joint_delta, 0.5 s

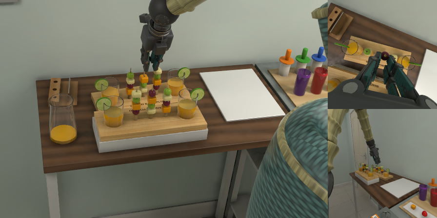R joints 155 -4 22 108 -33 -34 65, 742 -23 168, 35 -10 -93, -31 -95 -1, 18. Torso joints 539. Base. Camera -300 770 955, 62 -51 -59, -60 -80 7

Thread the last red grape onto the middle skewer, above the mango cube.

R503474492503489526512494 B500500500
